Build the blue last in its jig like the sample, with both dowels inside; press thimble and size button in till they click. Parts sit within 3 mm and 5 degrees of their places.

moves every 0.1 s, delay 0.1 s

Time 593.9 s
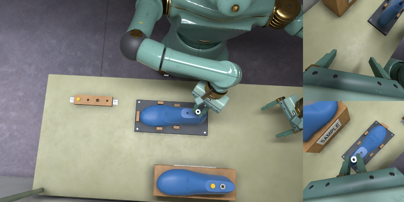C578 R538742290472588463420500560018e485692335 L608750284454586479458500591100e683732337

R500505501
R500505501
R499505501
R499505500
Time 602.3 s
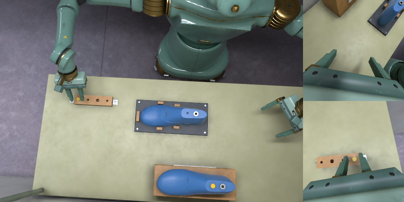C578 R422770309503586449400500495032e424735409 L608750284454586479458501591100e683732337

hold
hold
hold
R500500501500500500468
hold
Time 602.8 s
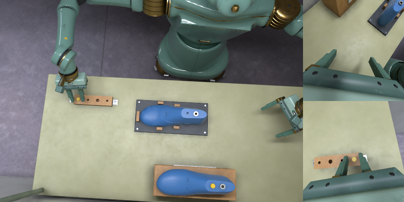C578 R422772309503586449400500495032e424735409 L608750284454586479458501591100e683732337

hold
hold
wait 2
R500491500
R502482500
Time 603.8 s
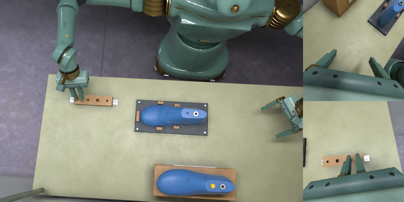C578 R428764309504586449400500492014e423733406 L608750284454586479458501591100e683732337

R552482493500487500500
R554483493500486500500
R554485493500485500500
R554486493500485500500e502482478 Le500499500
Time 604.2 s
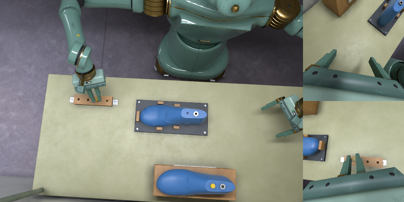C578 R450756306513586451404499473014e423728398 L608750284454586479458501591100e683732337

R555486493500485499500e503479476
R555485493500485499500
R555488493500485499500
R555488493500486500500
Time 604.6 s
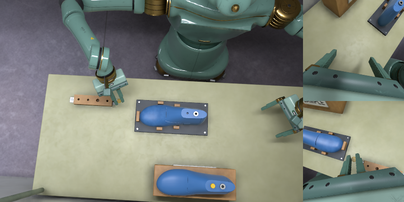C578 R473751303524586455412500453014e425719387 L608750284454586479458501591100e683732337

R555488493499486500500
R555489493499485499500e514479468
R555491493500485499500
R555491493500485499500
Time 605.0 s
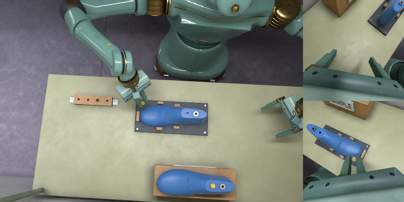C578 R496746300532586461423500436014e431710372 L608750284455586479458501591100e683732337

R555494492500486499500
R554496492499487499500
R548499492499490499500e525488469
R538502492499494499500e521491476
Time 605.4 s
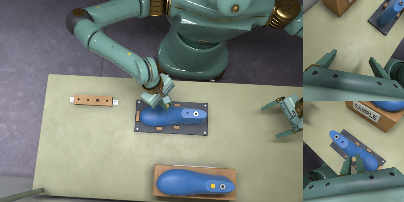C578 R519745297539586468437500422014e442705357 L608750283455586479458501591100e683732337

R525505494e515498482
R515506496e509500489
R507504498e504500495
R502501499500499500500e501503497
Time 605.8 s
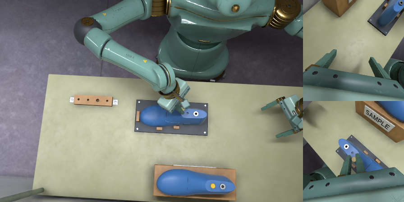C578 R528747294541586469440500420014e446704352 L608750284454586479458501591100e683732338

Re500502499
hold
hold
hold
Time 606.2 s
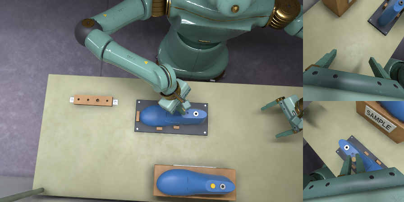C578 R528747294541586469440500420014e446704352 L608750284454586479458500591100e683732337

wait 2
R502500499
R504500498
R505500498
R505500498
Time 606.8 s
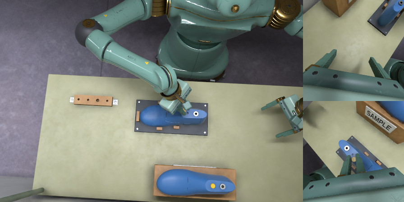C578 R529747293541586470440500420014e447704351 L608750284454586479458500591100e683732337

R505501498
R505501498
R505500498
R505500498
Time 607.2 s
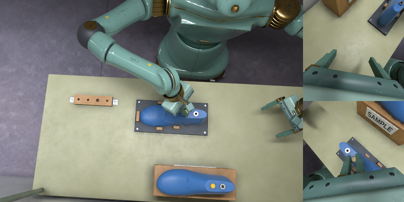C578 R532748292541586470440500420014e449704349 L608750283454586479458500591100e683732337

R504502499
R501504500
R500505501
R500505501
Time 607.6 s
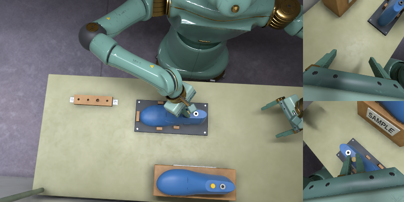C578 R533749292541586469440500420014e450704348 L608750284454586479458500591100e683732337

R500504501
R500503501
R500502501
hold
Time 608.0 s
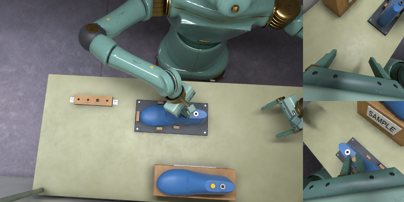C578 R533751292541586469440500420014e449705348 L608750284454586479458500591100e683732337

hold
R500502500
R500505500
R500508500
R501510500
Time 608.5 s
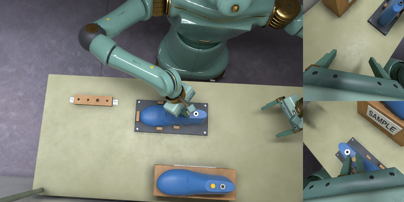C578 R533751292542585469440500420014e449705348 L608750284454586479458501591100e683732337

R501512500
R501514500
hold
hold
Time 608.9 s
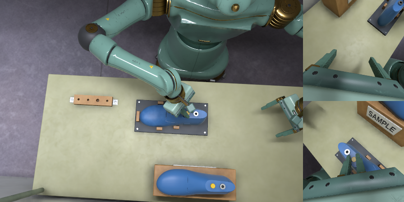C578 R533752292542585468440499420014e449706348 L608750284454586479458501591100e683732337

hold
R501506500501500500500
R500501501500500500500
R500499501
R500499501500500500510
hold
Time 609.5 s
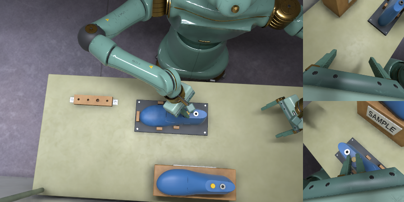C578 R533752292542585468440499420014e448706348 L608750283454586479458500591100e683732337

hold
hold
R500498500500500500540
R499489501500500500540
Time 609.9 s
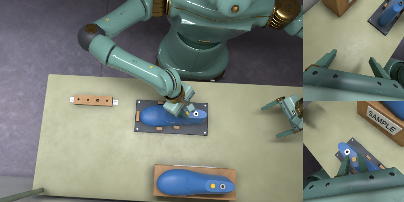C578 R533752292542585468440499420055e448706348 L608750284454586479458501591100e683732337

R497478503500500500540
R493466507500500500536
R489458510
R487455511e498480516
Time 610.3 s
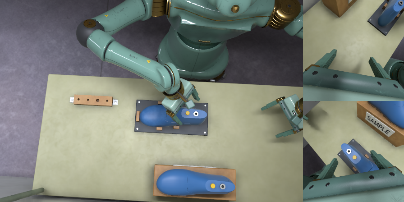C578 R530739294542585468440499420100e447702352 L608750284454586479458500591100e683732337

R488458510
R491468508
R494480505
R497490503
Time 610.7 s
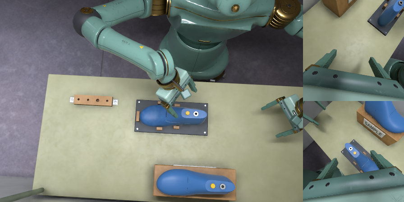C578 R526725297542585468440499420100e447696357 L608750284454586479458500591100e683732337

hold
hold
hold
hold
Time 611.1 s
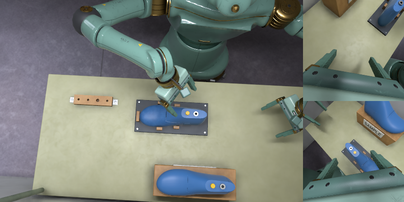C578 R526724297542585468440499420100e447696357 L608750284454586479458500591100e683732337

hold
hold
hold
hold
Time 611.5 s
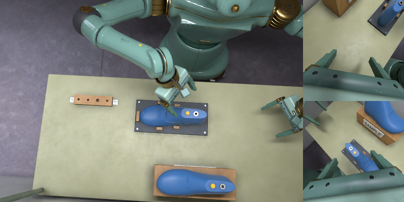C578 R526724297542585468440499420100e447696357 L608750284454586479458500591100e683732337

hold
hold
hold
hold
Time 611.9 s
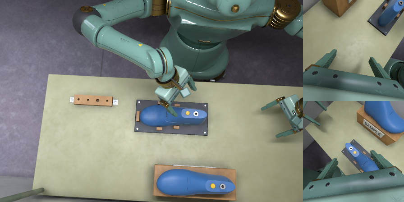C578 R526724297542585468440499420100e447696357 L608750284454586479458500591100e683732337

done
